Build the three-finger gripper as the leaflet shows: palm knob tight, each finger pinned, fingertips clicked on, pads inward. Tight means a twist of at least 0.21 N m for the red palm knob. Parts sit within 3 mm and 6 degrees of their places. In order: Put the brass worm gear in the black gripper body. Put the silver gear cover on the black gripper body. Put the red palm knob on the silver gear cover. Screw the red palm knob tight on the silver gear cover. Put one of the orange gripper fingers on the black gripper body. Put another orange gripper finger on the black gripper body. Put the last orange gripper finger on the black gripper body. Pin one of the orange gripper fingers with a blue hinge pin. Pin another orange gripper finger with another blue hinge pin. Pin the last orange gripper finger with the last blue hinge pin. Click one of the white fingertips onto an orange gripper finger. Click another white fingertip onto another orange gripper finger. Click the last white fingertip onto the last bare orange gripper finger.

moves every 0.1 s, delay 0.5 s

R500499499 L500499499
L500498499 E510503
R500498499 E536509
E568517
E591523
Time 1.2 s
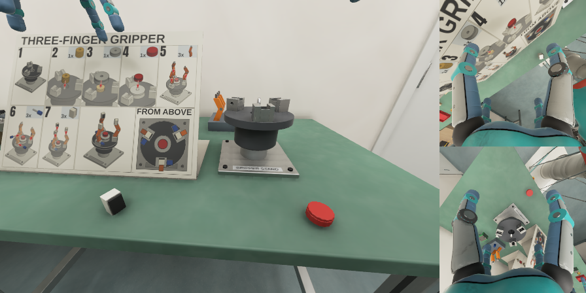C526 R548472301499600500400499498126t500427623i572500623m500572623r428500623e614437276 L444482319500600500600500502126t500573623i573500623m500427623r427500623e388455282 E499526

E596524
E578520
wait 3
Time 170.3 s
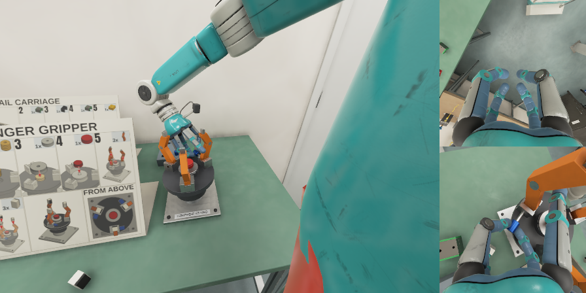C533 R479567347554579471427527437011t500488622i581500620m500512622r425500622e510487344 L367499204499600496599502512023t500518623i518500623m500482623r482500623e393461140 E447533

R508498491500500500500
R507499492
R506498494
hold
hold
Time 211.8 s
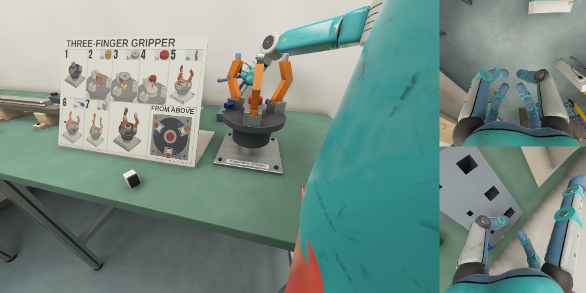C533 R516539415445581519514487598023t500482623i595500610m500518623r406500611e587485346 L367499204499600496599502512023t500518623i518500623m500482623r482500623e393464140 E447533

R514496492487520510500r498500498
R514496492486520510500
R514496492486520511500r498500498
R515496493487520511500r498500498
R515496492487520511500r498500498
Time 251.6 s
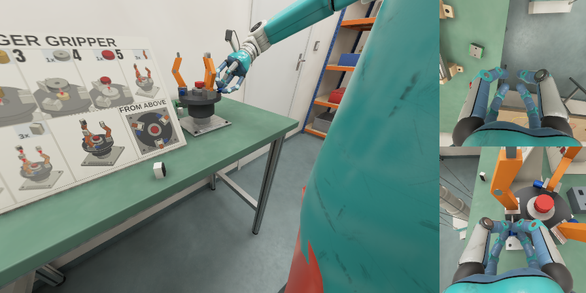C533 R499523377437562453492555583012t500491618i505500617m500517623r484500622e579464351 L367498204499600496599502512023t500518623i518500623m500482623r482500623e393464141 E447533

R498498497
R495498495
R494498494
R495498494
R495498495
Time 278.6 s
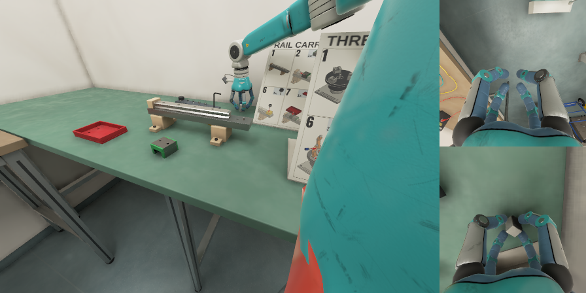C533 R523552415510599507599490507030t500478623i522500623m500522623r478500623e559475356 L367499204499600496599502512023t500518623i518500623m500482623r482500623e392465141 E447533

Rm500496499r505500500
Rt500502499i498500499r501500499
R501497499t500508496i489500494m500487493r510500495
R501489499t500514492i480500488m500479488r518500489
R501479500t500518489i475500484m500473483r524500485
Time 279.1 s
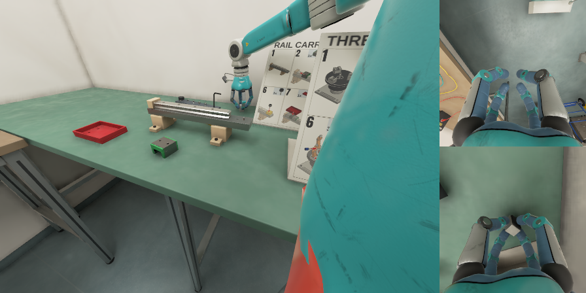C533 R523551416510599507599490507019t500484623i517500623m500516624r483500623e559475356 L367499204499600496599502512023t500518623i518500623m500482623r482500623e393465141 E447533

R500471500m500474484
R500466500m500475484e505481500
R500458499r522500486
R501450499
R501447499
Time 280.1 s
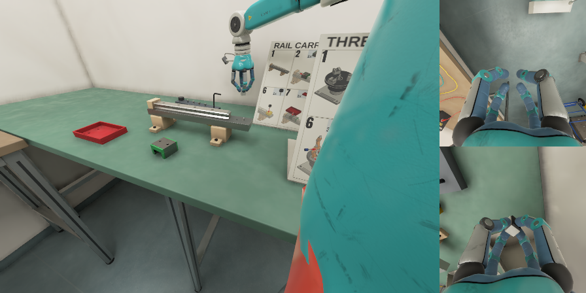C533 R523530416510599507599490507014t500486623i514500623m500514623r487500622e563464356 L367499204499600496599502512023t500518623i518500623m500482623r482500623e393465141 E447533

R500454499
R500464499
R501479500
hold
hold
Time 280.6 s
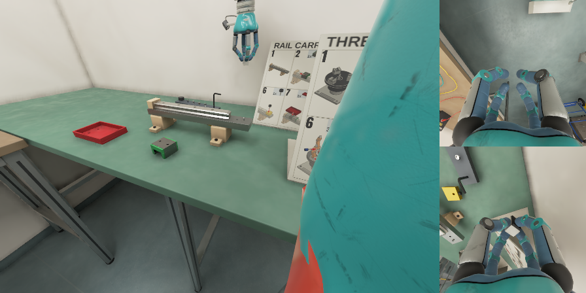C533 R523502416510599507599490507014t500486623i514500623m500514623r487500622e562455355 L367499204499600496599502512023t500518623i518500623m500482623r482500623e393465141 E447533

hold
R500498499500501500500
hold
R501498500500500500500 B498501501
B490501506
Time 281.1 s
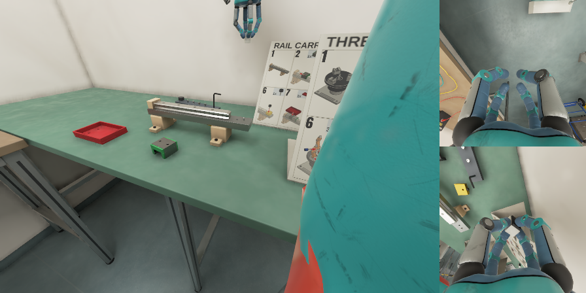C533 R523486416510599507599490507014t500486623i514500623m500514623r487500622e559450354 L367499204499600496599502512023t500518623i518500623m500482623r482500623e393465141 E447533

B480500514
B470499526
R502497497 B460499535
L502499498 B452499542
L502498498 B445498549
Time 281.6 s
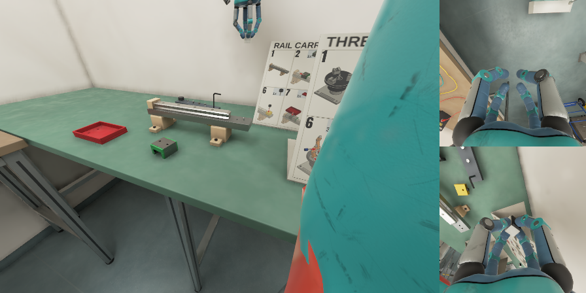C533 R523487416510599507599489507014t500486623i514500623m500514623r487500622e559450354 L367499204499600496599502512023t500518623i518500623m500482623r482500623e393465140 E447533

R501498499 B439498553
B434499554
R501499499 B432499557
B431499560
L500499499 B433500559
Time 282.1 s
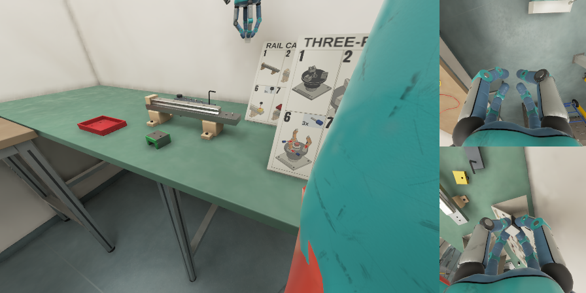C533 R523486416510599507599489507014t500486623i514500623m500514623r487500622e559450354 L367499203499600496599502512023t500518623i518500623m500482623r482500623e393465140 E447533

B436500558
R500499501 B441500557
B447501553
B455501547
B465502543
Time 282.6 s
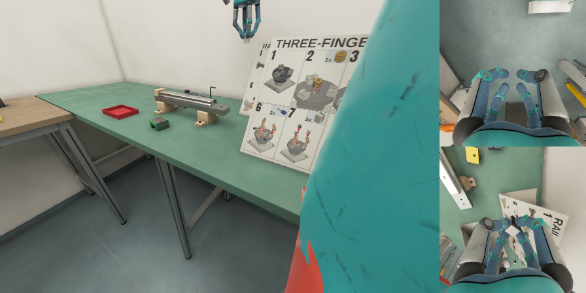C533 R523487416510599507599490507014t500486623i514500623m500514623r487500622e558450354 L367499203498600496599502512023t500518623i518500623m500482623r482500623e393465140 E447533

L499499502 B475502537
B485502530
R499499501
hold
R502499501 L500499502
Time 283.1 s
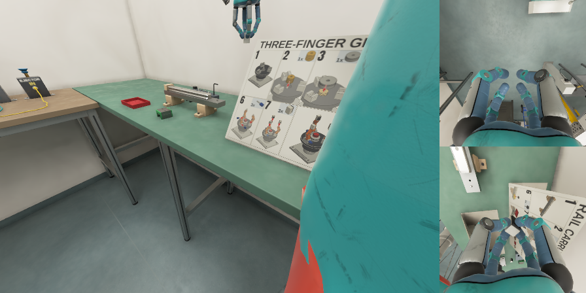C533 R523486416510599507599490507014t500486623i514500623m500514623r487500622e558450355 L367499203498600496599502512023t500518623i518500623m500482623r482500623e392465140 E447533

hold
hold
hold
hold
hold
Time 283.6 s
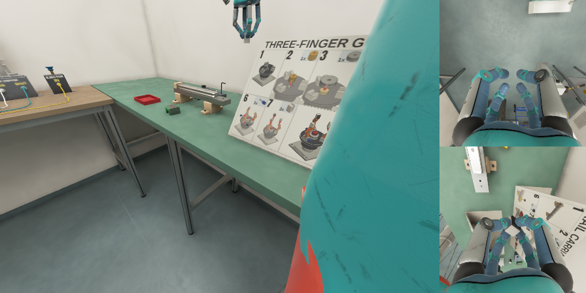C533 R523487416510599507599489507014t500486623i514500623m500514623r487500622e558450354 L367499203499600496599502512023t500518623i518500623m500482623r482500623e393465140 E447533

hold
hold
B497500500
B488500499
B475500499
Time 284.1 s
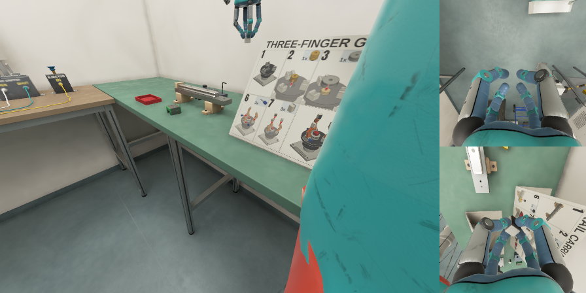C533 R523487416510599507599489507014t500486623i514500623m500514623r487500622e559450354 L367499204499600496599502512023t500518623i518500623m500482623r482500623e393465140 E447533

B463499502
B452498505
B444498503
B440498502
B440498500
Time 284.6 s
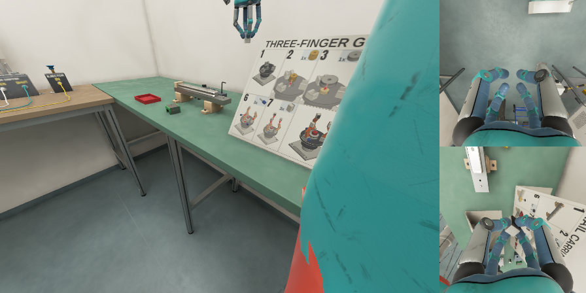C533 R523487416510599507599489507014t500486623i514500623m500514623r487500622e559450353 L367499204499600496599502512023t500518623i518500623m500482623r482500623e393465140 E447533

B443498499
B450498498
B461498497
B473498497
B486498496
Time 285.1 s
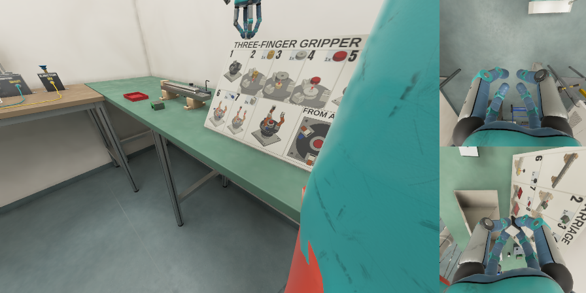C533 R523486416510599507599489507014t500486623i514500623m500514623r487500622e561450352 L367499204499600496599502512023t500518623i518500623m500482623r482500623e395465139 E447533

B494498491
B492498480
R502499499 L501499500 B487498467
R507496497 L505496498 B481498454
R505497498 B476497442
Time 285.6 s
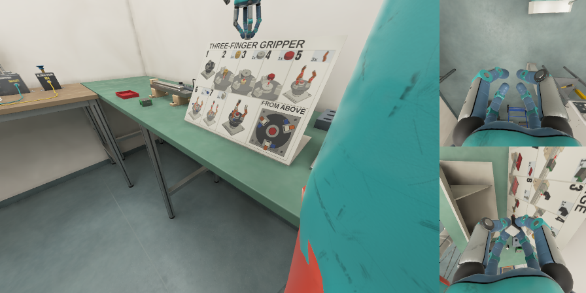C533 R523486416510599507599490507014t500486623i514500623m500514623r487500622e558450355 L367499204498600496599502512023t500518623i518500623m500482623r482500623e392465141 E447533

B473497427
R501500500 L500500501 B470497412
R503499500 L501499502 B466497402
B465495399
B465493399
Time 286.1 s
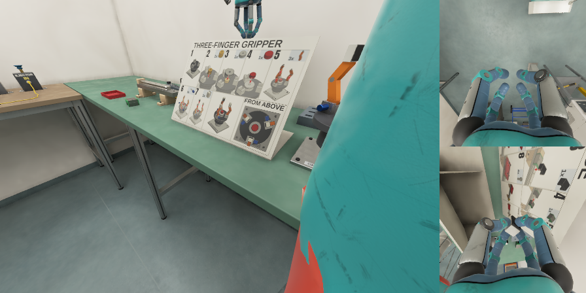C533 R524486416510599507599489507014t500486623i514500623m500514623r487500622e559450354 L367499204499600496599502512023t500518623i518500623m500482623r482500623e392465141 E447533

B466492399
L499499501500501500500 B469491401
B473488410
B478486420
L499499499 B483485429
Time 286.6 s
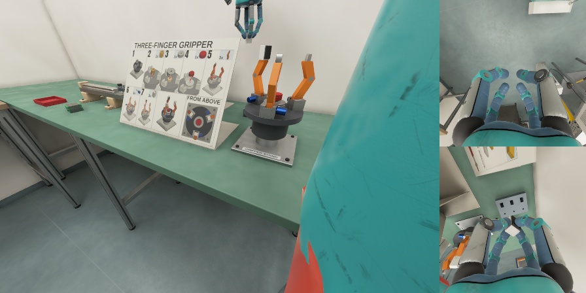C533 R524487416510599507599490507014t500486623i514500623m500514623r487500622e559450354 L367499204498600496599502512023t500518623i518500623m500482623r482500623e392465141 E447533

B490484440
R498499501 B496483454
L500499500
R496499501 L499499499500499500500
hold
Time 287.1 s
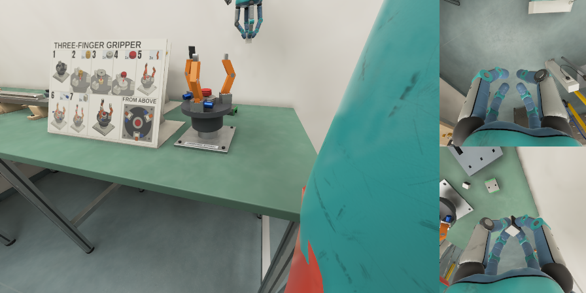C533 R524487416510599507599490507014t500486623i514500623m500514623r487500622e559450354 L367499205498600496599502512023t500518623i518500623m500482623r482500623e392465142 E447533

L502498497
R502498499
hold
hold
hold
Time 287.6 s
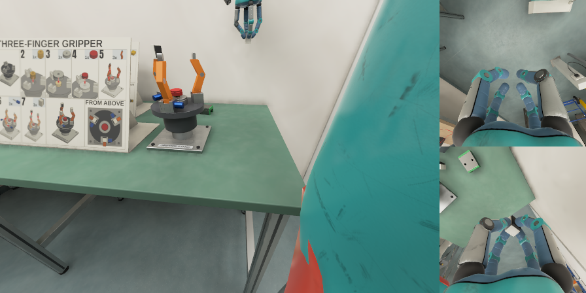C533 R524487416510599507599490507014t500486623i514500623m500514623r487500622e559450354 L367499204499600496599502512023t500518623i518500623m500482623r482500623e393465141 E447533

hold
R500499498499498500500 B500500500
R493499490496490502500
R488499481492481505500
R484500478491476507500
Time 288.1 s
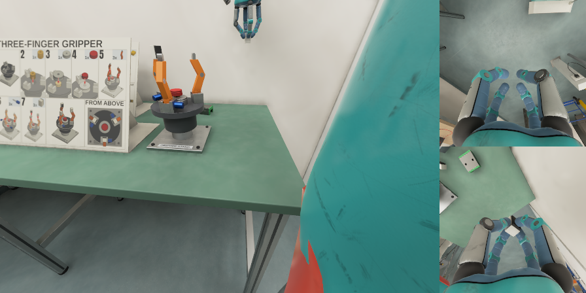C533 R523487416510599507599489507014t500486623i514500623m500514623r487500622e559450354 L367499204498600496599502512023t500518623i518500623m500482623r482500623e393465141 E447533

R483501478491475507500
R483500478491475508500t500517489i477500486
R484499477492475509500
R483500477493475510500
R483500477493475511500 L501499499
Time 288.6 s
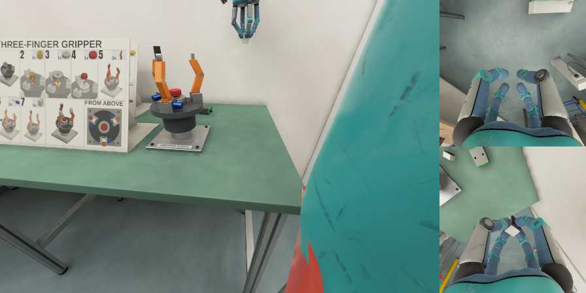C533 R520487412506600502597494522014t500486623i514500623m500514623r487500622e559450354 L367499204498600496599502512023t500518623i518500623m500482623r482500623e392465141 E447533

R483500477494475511500
R483500478495476512500
R483500478495476513500
R484500478496476513500
R483500477497476514500
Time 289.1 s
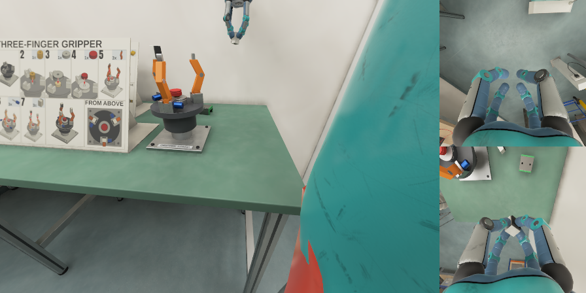C533 R511488400493599488576513563014t500486623i514500623m500514623r487500622e562452354 L367499204498600496599502512023t500518623i518500623m500482623r482500623e392465141 E447533

R484500477497477515500
R484500477498477515500
R484500477498478516500
R484501477499478517500 L500498500
R484501478500479517500
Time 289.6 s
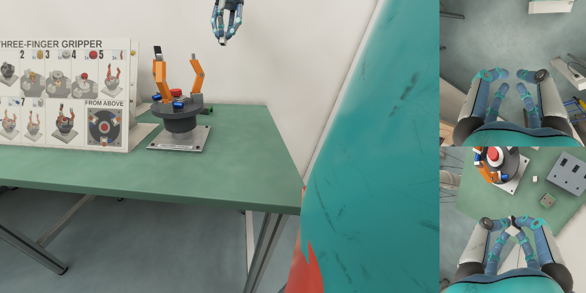C533 R502488388481595474539532586014t500486623i514500623m500514623r487500622e564454354 L367499204498600496599502512023t500518623i518500623m500482623r482500623e393465140 E447533

R484500479500480517500
R485500480500483516500e502505500
R491499488500490510500e501502500
hold
R501498499500499501500
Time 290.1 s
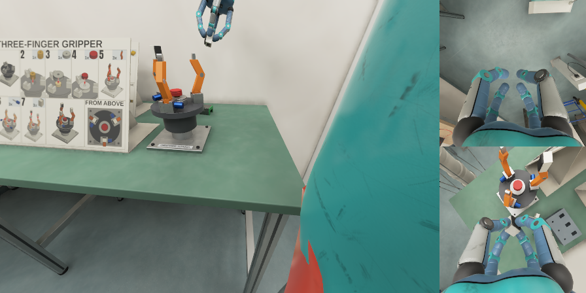C533 R491489374469586459485538591014t500486623i514500623m500514623r487500622e566457354 L367499204498600496599502512023t500518623i518500623m500482623r482500623e393465141 E447533

hold
hold
R501503497
R502507494499500501500
R501507493
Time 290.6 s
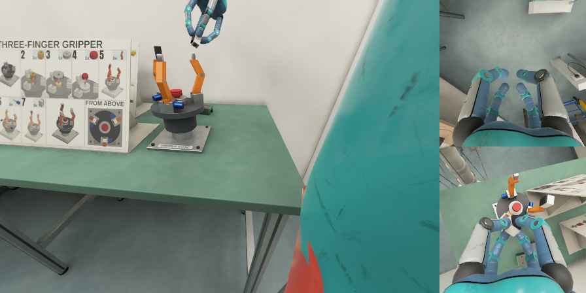C533 R485490367462578451456532584014t500486623i514500623m500514623r487500622e566460355 L367499204498600496599502512023t500518623i518500623m500482623r482500623e393465141 E447533

R499504493
R497502493
R497500494
R498499494
R498499494502500499500
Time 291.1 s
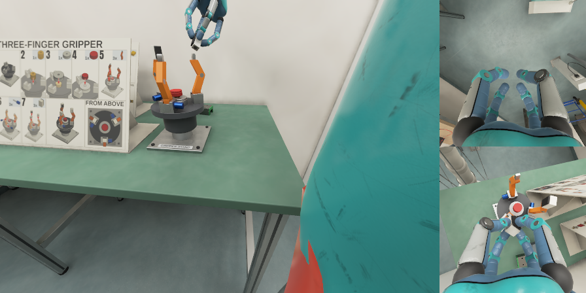C533 R486492365462578450455532583014t500486623i514500623m500514623r487500622e568460354 L367499204498600496599502512023t500518623i518500623m500482623r482500623e393465141 E447533

R497498494509500495500 L501498499
R497497494516500491500t500512494i483500491m501482490r516500492
R497496494519500489500t500514493i481500490m501479489r518500490
R498496494520500488500t500512494i483500491m501481490r516500492
R498498495520500488500m501482490r516500491
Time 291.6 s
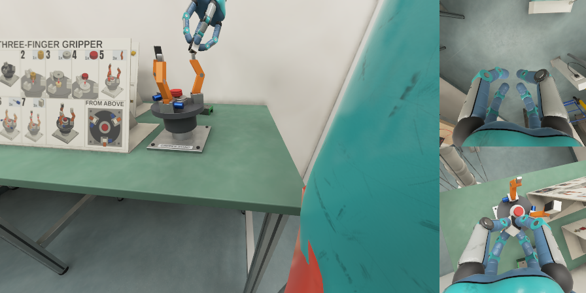C533 R484494362461577450455532583014t500486623i514500623m500514623r487500622e568461354 L367499204498600496599502512023t500518623i518500623m500482623r482500623e393465141 E447533

R498499495520500488500m501481490
R498500495520500489500
R498501495518500490500e483493501
R499501497511500493500
Rt500514492i481500489m501479488r518500490
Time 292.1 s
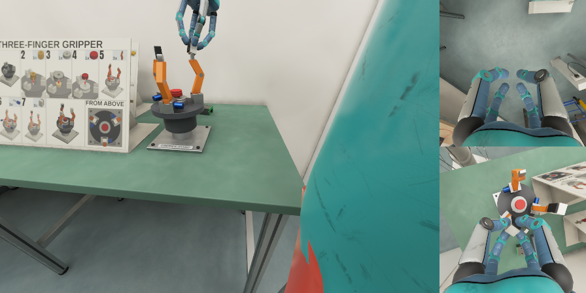C533 R483494360475593473459514590014t500486623i515500623m500514624r486500623e565457354 L367499204498600496599502512023t500518623i518500623m500482623r482500623e393465141 E447533

Rt500516491i479500488m501477486r520500488
Rt500517490i476500486m501475484r522500486
Rm501475484
R500502499i477500486m501475484
R501505500m501475484
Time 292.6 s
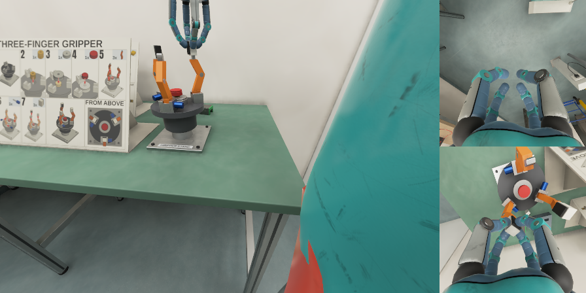C533 R482494359493600505460492591014t500486623i515500623m500514624r487500623e557453355 L367499204498600496599502512023t500518623i518500623m500482623r482500623e393465141 E447533

R502507501
R502507501
R502508501
R502509501
R501507501
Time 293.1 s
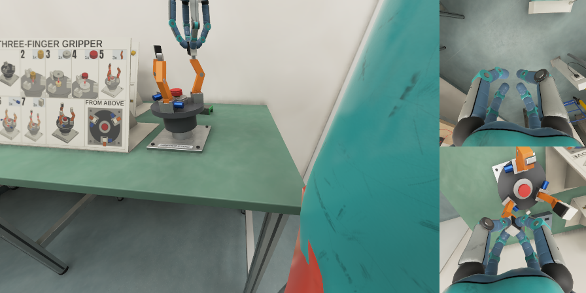C533 R482495359494600506459492591014t500486623i514500623m500514623r487500622e557454355 L367499204498600496599502512023t500518623i518500623m500482623r482500623e393465141 E447533

hold
hold
R501503501
R502501500
R501498500
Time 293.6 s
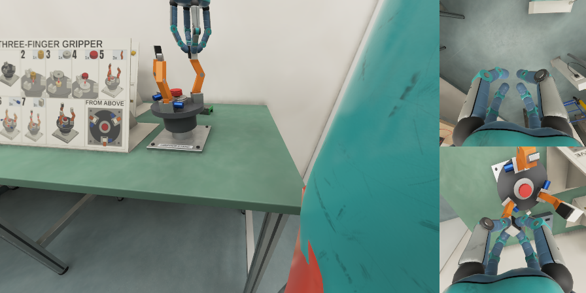C533 R482497359493600506460492591014t500486623i514500623m500514623r487500622e558454355 L367499204498600496599502512023t500518623i518500623m500482623r482500623e393465141 E447533

R501496500
R501496500
hold
hold
hold
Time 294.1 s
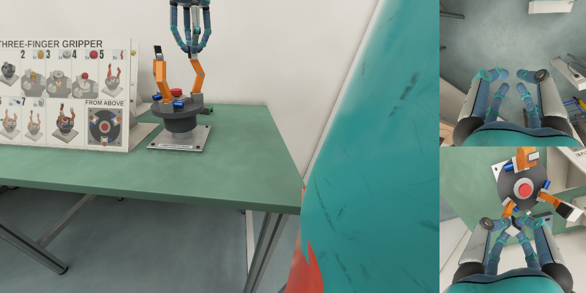C533 R482497359493600506460492591014t500486623i514500623m500514623r487500622e558454355 L367499204498600496599502512023t500518623i518500623m500482623r482500623e393465141 E447533

Rt500509495i488500494m501487493r512500494
Rt500499500i499500500m500499500r501500500
Rt500498500i501500500m500501500r499500500
Rt500498500i502500500m500502500r498500500
Rt500497499i503500499m500503499r497500499
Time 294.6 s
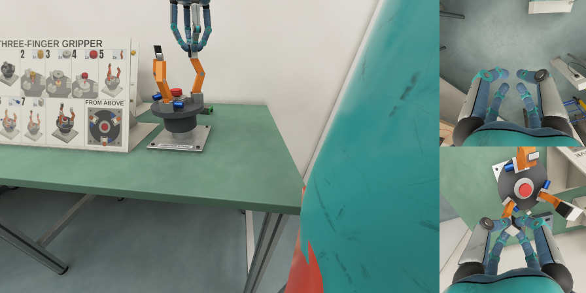C533 R482496359494600505459493591014t500486623i514500623m500514623r487500622e558454355 L367499204498600496599502512023t500518623i518500623m500482623r482500623e393465141 E447533

Rt500495499i506500499m500507499r494500499
Rt500496500i505500500r494500500
Rt500497501m500504500r496500501
hold
hold
